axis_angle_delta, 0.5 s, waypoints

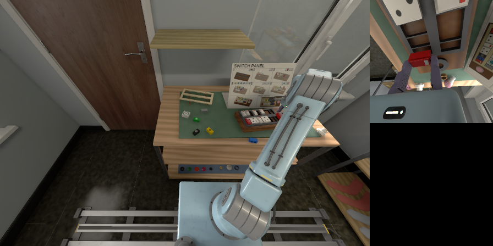R 562 -384 101, 0 0 -100, 99 14 0, 41. Base. Camera 16 186 636, 64 1 -77, 2 -100 0

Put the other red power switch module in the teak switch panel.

position: 0.0 -0.1 -3.7; rotation: 0.02 0.09 1.00 0.5; gripper: 3.2
base: 0.0 0.0 0.0
